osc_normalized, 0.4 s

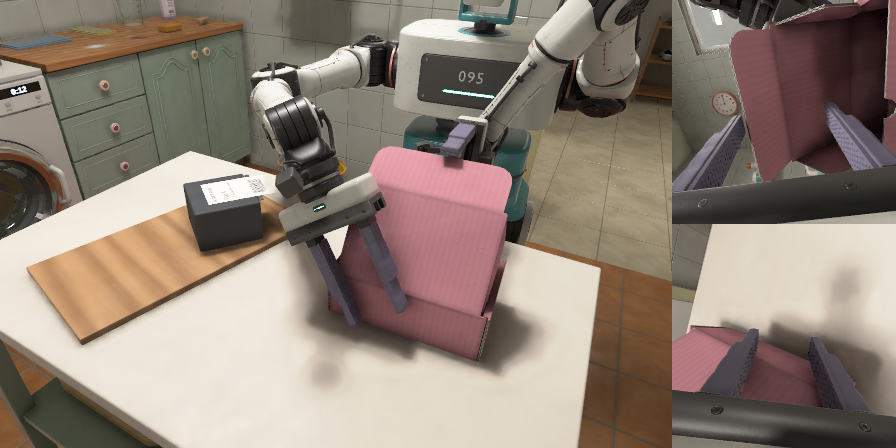R 649 -10 53, 20 55 -81, 9 -84 -54, 60. L 507 34 176, 99 -3 11, 11 0 -99, 95. Base. Camera 1088 117 469, -78 -33 -53, -40 92 2

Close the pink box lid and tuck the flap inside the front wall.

[0.000, 0.000, 0.000, 0.000, 0.000, 0.000, 0.06, -0.091, 0.019, 0.030, -0.114, 0.147, 0.035, -0.49, 0.000, 0.000, 0.000]
